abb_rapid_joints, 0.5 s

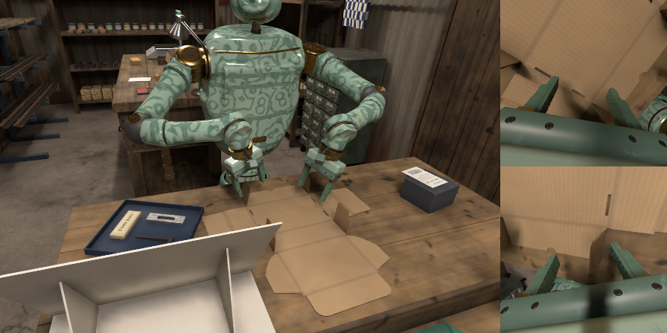R joints 63 43 -66 115 106 -103 81, 424 -137 56, -3 25 -97, 27 -93 -25, 80. L joints 81 23 -84 86 111 -90 21, 506 37 54, -7 -27 -96, -91 -38 17, 76. Torso joints 287. Base. Camera 1202 -439 583, -82 31 -48, 35 94 2
T_ROB_R: MoveAbsJ [62.8,43.3,-66.1,114.9,105.7,-103.4,80.7], vmax, fine, tool0;
T_ROB_R: g_MoveTo 80.4;
T_ROB_L: MoveAbsJ [81.1,22.7,-84.1,86.0,110.7,-90.0,21.2], vmax, fine, tool0;
T_ROB_L: g_MoveTo 76.1;
Set_torso [287.4];
Set_base [0.0,0.0,0.0];

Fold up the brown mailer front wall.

T_ROB_R: MoveAbsJ [64.2,38.9,-68.0,113.4,108.3,-116.8,44.1], vmax, fine, tool0;
T_ROB_L: MoveAbsJ [78.8,9.0,-84.9,71.7,101.7,-91.0,-2.4], vmax, fine, tool0;
Set_base [0.0,0.1,0.0];
